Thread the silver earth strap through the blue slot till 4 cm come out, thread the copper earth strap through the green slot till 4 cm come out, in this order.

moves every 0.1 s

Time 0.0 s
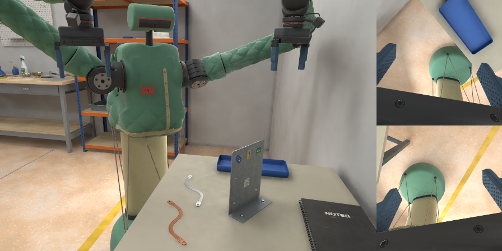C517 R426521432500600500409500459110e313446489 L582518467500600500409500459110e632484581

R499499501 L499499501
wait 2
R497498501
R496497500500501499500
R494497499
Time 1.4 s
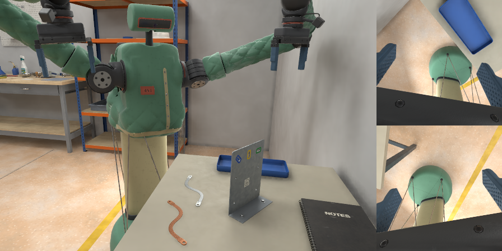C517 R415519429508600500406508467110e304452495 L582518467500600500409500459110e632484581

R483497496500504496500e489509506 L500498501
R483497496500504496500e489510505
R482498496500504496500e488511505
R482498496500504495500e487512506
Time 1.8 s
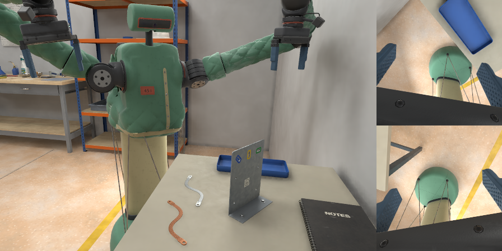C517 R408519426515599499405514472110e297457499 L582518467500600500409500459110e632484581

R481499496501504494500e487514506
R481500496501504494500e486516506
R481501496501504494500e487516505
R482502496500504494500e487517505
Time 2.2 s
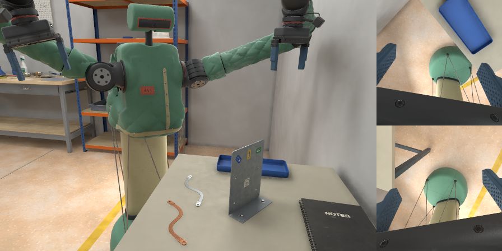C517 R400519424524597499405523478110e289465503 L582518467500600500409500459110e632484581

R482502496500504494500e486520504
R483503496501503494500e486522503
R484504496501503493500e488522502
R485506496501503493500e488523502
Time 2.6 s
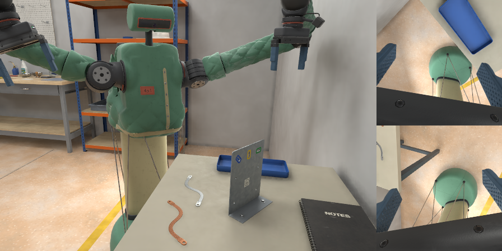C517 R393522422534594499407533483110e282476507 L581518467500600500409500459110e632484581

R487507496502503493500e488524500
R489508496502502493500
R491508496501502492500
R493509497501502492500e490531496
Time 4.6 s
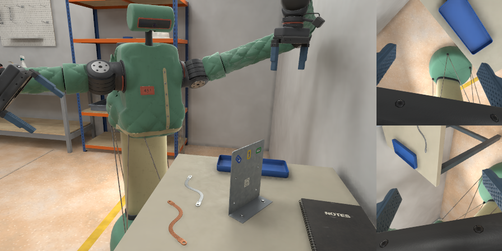C517 R408543410573566516435575485110e277532486 L581518467500600500409500459110e632484581

R531501499501495496500e518516468
R533502499500494497500e520515467
R530500500500495497500e519510471
R530499501500495498500e520507471
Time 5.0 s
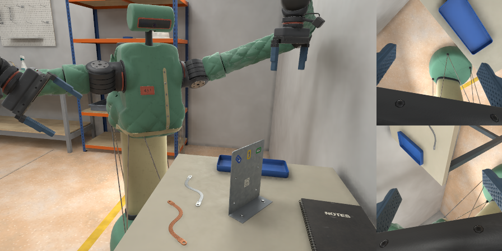C517 R421544409574563523440578481110e284537476 L582518467500600500409500459110e632484581

R529498502500495498500e519505473
R529498503500495498500e522503472
R529497503499495499500e520501474
R529497503499495499500e520499475
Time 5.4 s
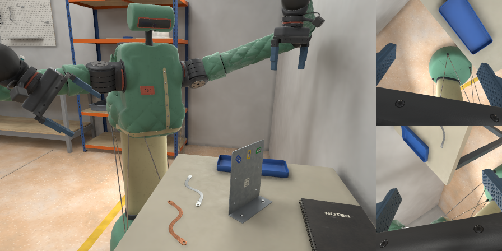C517 R432544409574562528443579477110e291537466 L581518467500600500409500459110e632484581

R528497504499495500500e521500475
R526496504499496500500e520497477
R525496504499496500500e520493478
R524495505499496501500e521493478
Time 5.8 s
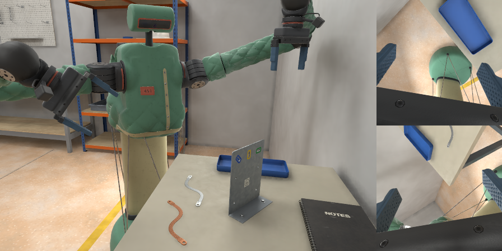C517 R445543410571562532445578471110e298535458 L581518467500600500409500459110e632485581

R523495505499496501500e520492479
R522496505499496501500e520494480
R520496505498496501500e519492482 Le499500494
R519496505498497501500e518492484
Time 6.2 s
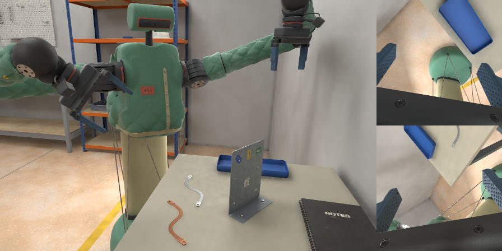C517 R452542412569564535445577467110e305532451 L582518467500600500409500459110e632484581

R517496505499497501500e518490485
R516496505499498501500e517491486
R515496504498498501500e516492487
R513496504498498501500e514490489
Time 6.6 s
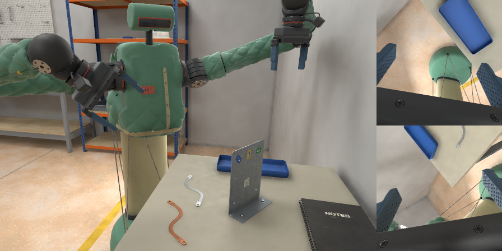C517 R460541413566566536445575463110e310528447 L582518467500600500409500459110e632484581

R511497504499498501500e515492489
R510497504499498501500e514492490
R510496504499498501500e514492490
R508496503499499501500e513494491
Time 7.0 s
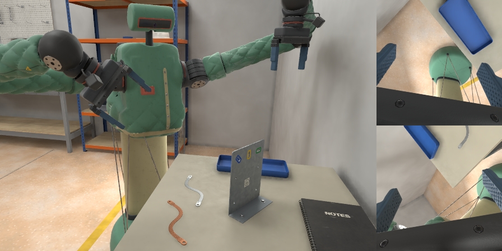C517 R464540414564567537445574461110e314523444 L582518467500600500409500459110e632484581

R507498503499499501500e512494492
R505498503499499501500
R504498503499499501500
R503498502
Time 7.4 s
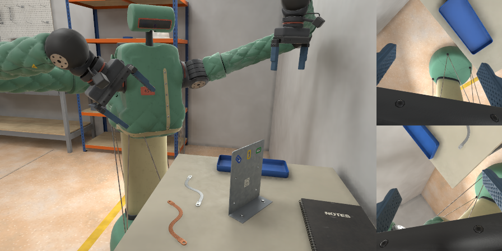C517 R466540415563568538445573460110e316521442 L582518467500600500409500459110e632484581

hold
R501498501
hold
R500498502
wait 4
R500497502
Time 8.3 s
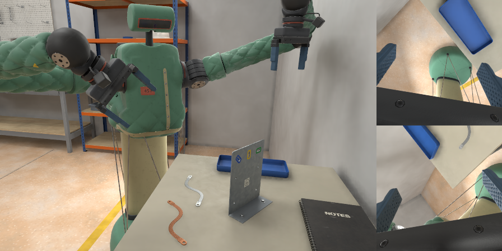C517 R467540415563568537445573459110e317521442 L582518467500600500409500459110e632484581

hold
hold
hold
R505501495500499501495 L494504497501502499496
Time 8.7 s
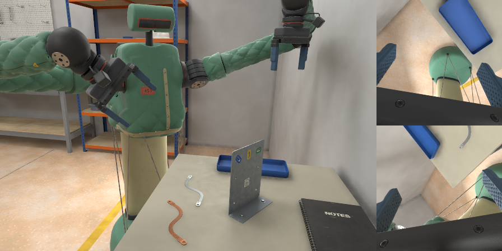C517 R467539415563568537445573459110e317521442 L582518467500600500409500459110e632484581

R512504488501497501483 L487511491501504497487
R522509479502496502500e535499477 L480520483502506495500
R528512472503495503470e544499473 L474526478503507494490
R532513467503494503500e553501470 L468530474504508493500
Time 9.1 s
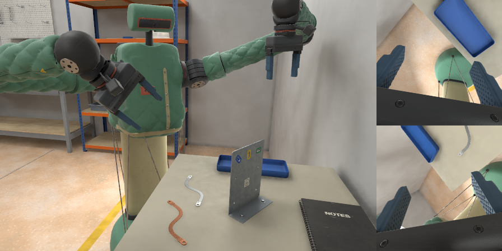C517 R473542409559569542445572458083e328520435 L576524462505600503406506465089e629482570

R534514465503494503487e556505471 L466532473503509494492
R535513465502494503500e561503472 L465532473502510496500
R536513466502493504486 L464532474501510498493
R535513466503493504500 L464532473500510501500e483509452
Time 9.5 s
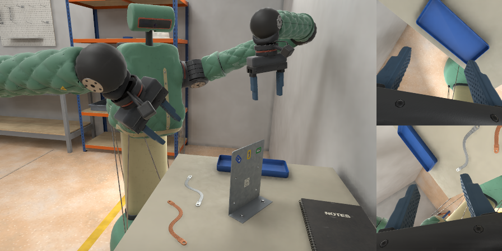C517 R489549391550569551446572456052e351521424 L559540448514599506403515480073e622481551

R535513466503494503488 L465532473499509503494e483512455
R538513470503494503500 L464532472499510504500e483516455
R540514478502494504500 L463533471499510504493e483520455
R543513492502494504500 L463532471498510504500e482521456
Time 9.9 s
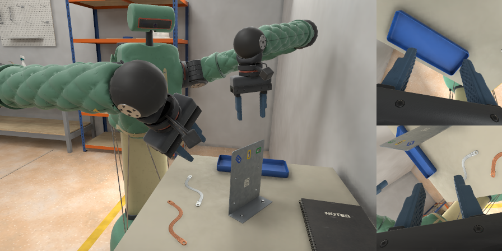C517 R504555378542569559446571455040e376523417 L545554436510599504401510494060e616486534

R546513504503494503500 L462533472498510504494e480522456
R547513513503494503500 L464531473498509504500e480524459
R548513517503493503500 L463532472499509504493e478527458
R544513517502494503500 L464532472499509504500e478529460
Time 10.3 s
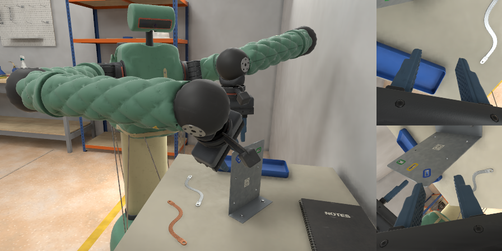C517 R524562381532567566447571453040e400526416 L529568424505600502400505508047e608493518

R540513516502495503500 L464534471498510504500e476530460
R527512512502496502500 L466535473498510503500e475529463
R516509509 L468535475499509502500e474529465
R506505505500499501500 L470536478499509501500e474530467
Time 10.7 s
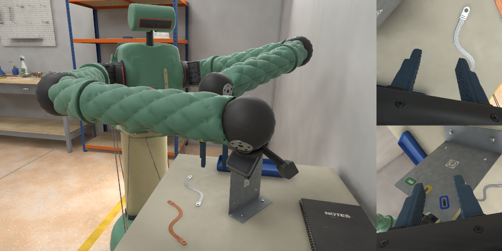C517 R536567386526566570448571452040e414529417 L516582413501600500402501520047e598503504

L474533480499508501497e475529470
R500499502500500500500 L481525486499506501500e480524477
L488516491500504500500
L495507496
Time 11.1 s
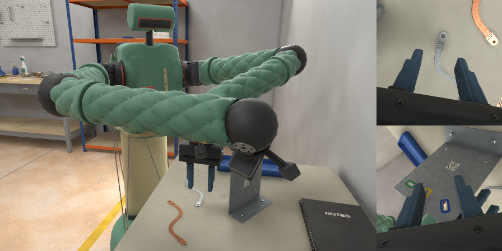C517 R537568386526566570448571452040e415529417 L506595405500600500405500530044e590510496

R500498502 L498502500
hold
hold
hold
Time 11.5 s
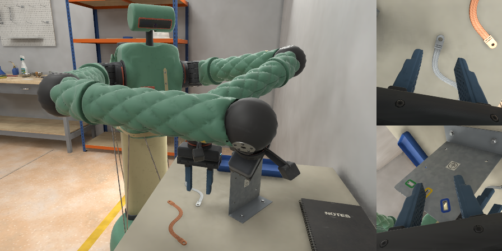C517 R537568386526566570448571452040e415529417 L506596405500600500405500531044e590510495

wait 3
L501497502
hold
L501497502
L500498502
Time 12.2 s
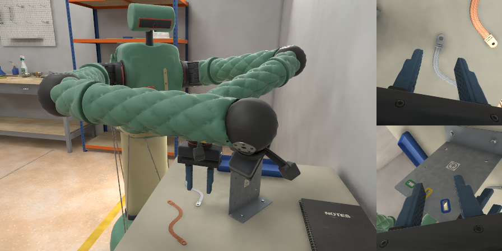C517 R537568386526566570448571452040e415529417 L506595405500600500405500531044e590510495

hold
hold
Le493494496
Le487476496
R500498502 Le482468495
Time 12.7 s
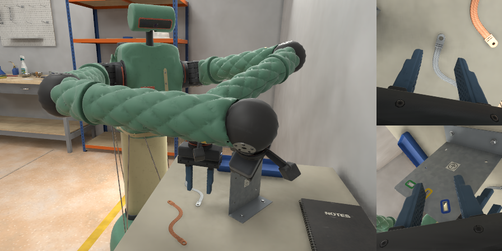C517 R537568386526566570448571452040e415529417 L506596405500600500405500531044e588504495

Le481471495
Le480473495
Le478474494
L500498501e477476494
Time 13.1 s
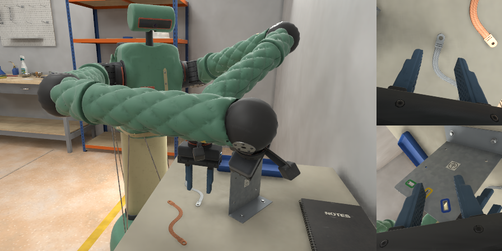C517 R537568386526566570448571452040e415529417 L506595405500600500405500531044e580489495

Le475476494
Le473477494
Le478485494
hold
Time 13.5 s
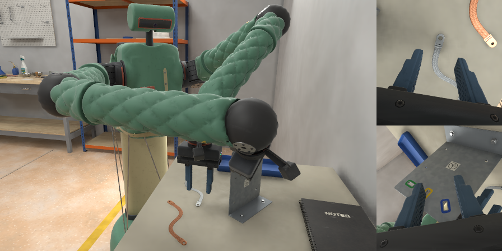C517 R537568386526566570448571452040e416529417 L506595405500600500405500531044e570476495

hold
hold
L501499501
hold
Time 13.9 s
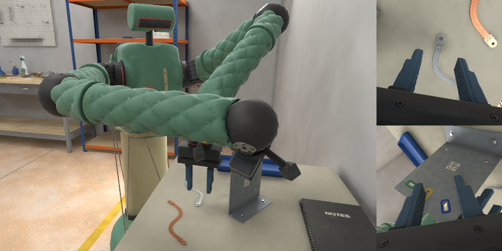C517 R537568386526566570448571452040e416529417 L506595405500600500405500531044e570475495

L500501502499500500490
L501507502499501500500e509524493
L502512501500501500487e514535491
L503514501e513535491
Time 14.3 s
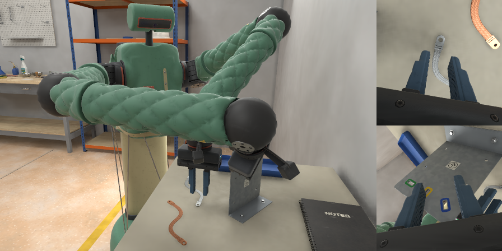C517 R537568386526566570448571452040e415529417 L506598405500600500405500532026e573481494

L502512501500501500500e508529492
L500509501e507526493
L499507502e507525494
L500505501e506524494
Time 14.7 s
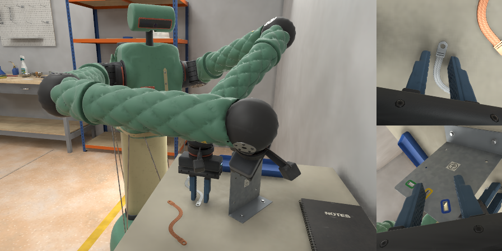C517 R537568386526566570448571452040e415529417 L507603405500600500405500533026e577488493

L500505501e505522495
L501502501e503516496
hold
hold
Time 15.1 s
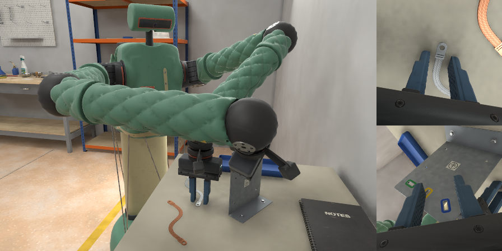C517 R537568386526566570448571452040e416529417 L506604405500600500406500533026e578491493

L501501501500500500474
hold
hold
hold
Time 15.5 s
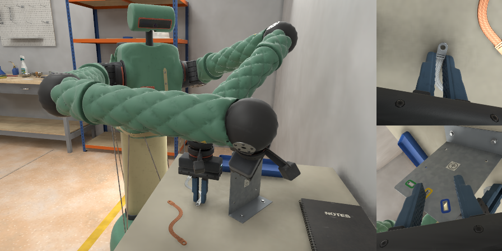C517 R537568386526566570448571452040e416529417 L507604405500600500406500533011e579491493

L501500500
hold
hold
L500499501500500500510
hold
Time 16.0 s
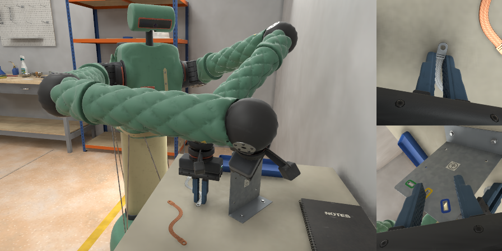C517 R537568386526566570448571452040e416529417 L507604405500600500406500533011e579491493

L500496501500500500495
L500488501499499501494
L500478501498496502479
L501469502495491504500
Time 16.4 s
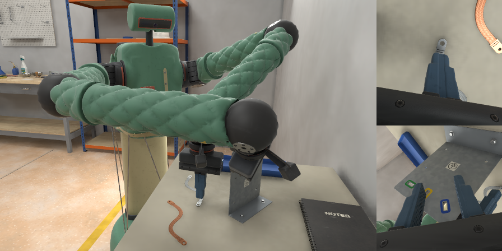C517 R537568386526566570448571452040e415529417 L507600405499600499405499530000e580489494

L502464503492485507500e516489516
L504463504490479511500e523488523
L504463504488476514500e525489526
R500499502 L505465503488474516500e525489528
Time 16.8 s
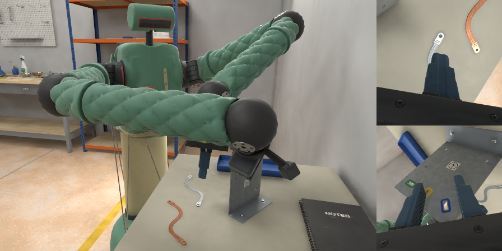C517 R537568386526566570448571452040e415529417 L508586406487598483401488504000e589480505

L506466503488474516500
L507471502489475517500
L508476501490475519500
L511481499491476521500
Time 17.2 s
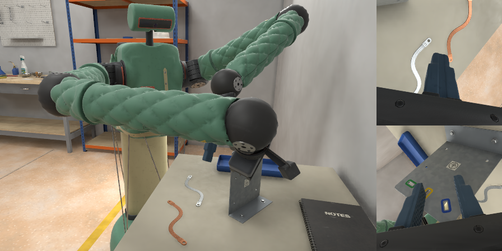C517 R537568387526566570448571452040e415529417 L511573406473587458414458469000e598473518

L512485498492478522500e519505518
L512490498493479521500e519511515
L511491497493482519500e522522512
L510493496495487514500e520526507
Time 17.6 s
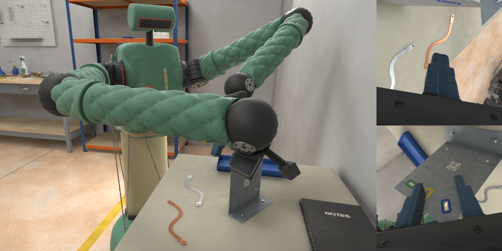C517 R537568387526566570448571452040e415529417 L517569404464572441441433454000e606475527

L509495495497492509500e512520501
L508497493498496504500e505514496
L508498491499498502500e502512493
L508499491
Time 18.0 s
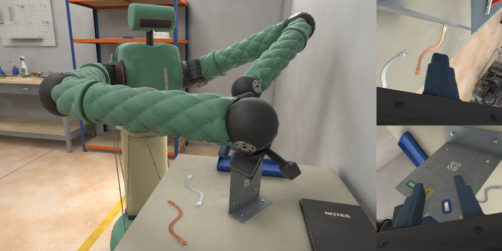C517 R538568387526566570448571452040e416529417 L521568401463569438448429453000e609479529

L507499492
L504499496
hold
hold
hold
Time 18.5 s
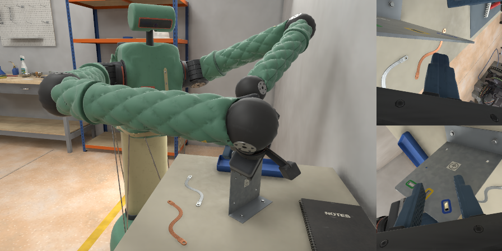C517 R537568387526566570448571452040e415529417 L523568399463569438448429453000e610480529

hold
L498499501
L496499500
hold
L497499501
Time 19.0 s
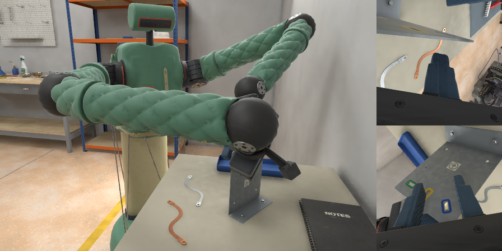C517 R537568387526566570448571452040e415529417 L522568399463569438448429453000e609480529

hold
hold
L493499507500500499500
L488501512500501498510
L485506512502506494500
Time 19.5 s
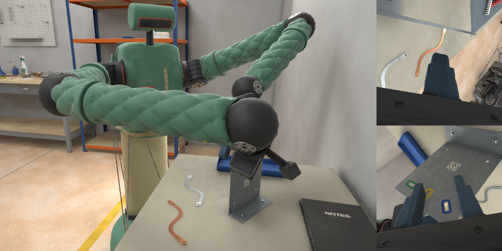C517 R538568387526566570448571452040e415529417 L521568400463569438447429453000e609478529

L487513508504511488526
L487519504506516482500
L487523502507519479510
L486524503508521478500
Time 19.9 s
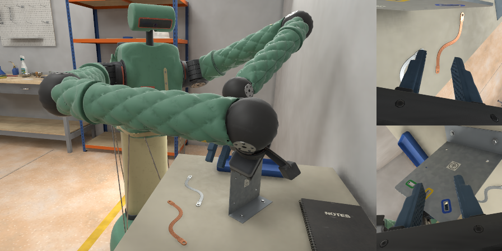C517 R537568387526566570448571452040e416529417 L515576403468581451424448462036e603478521

L487524503508523478500e476514465
L487524503509524480500e475516465
L488523503510524482500e475519465
L490520503510523484500e477520467
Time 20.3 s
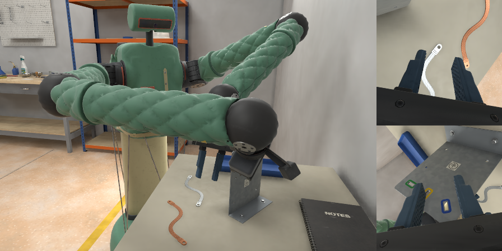C517 R537568387526566570448571452040e415529417 L510587403481594471404476487036e593481509

L491518503509521486500e477518470
L494515503508516490500
L496511503506513492500
L498509502505511494500
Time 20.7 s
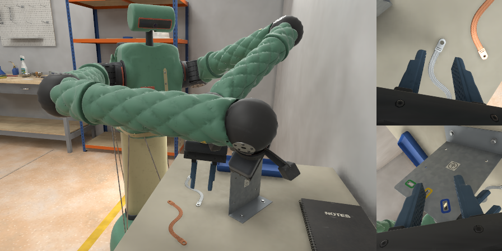C517 R537568387526566570448571452040e415529417 L507593404490598485401491508036e586485501

L498509503506510495500
L498509502506510495500
L498509502505511495500
L498508502505510496500
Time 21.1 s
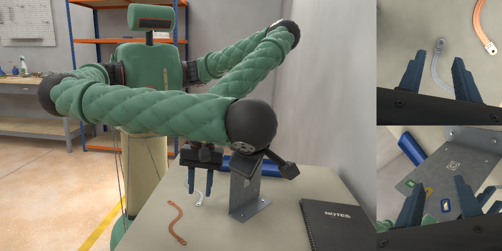C517 R537568387526566570448571452040e415529417 L506598405497600495403498526036e582489496

L499506502504508496500
L499502502
L500500502501501499500
hold
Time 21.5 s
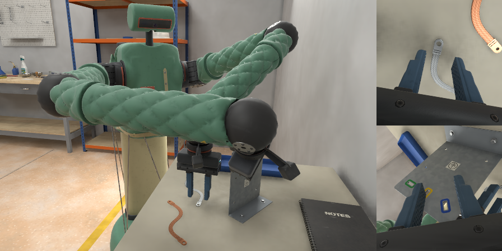C517 R537568387526566570448571452040e415529417 L506600405500600500405500532036e579490494

hold
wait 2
L501498501
L502498501
hold
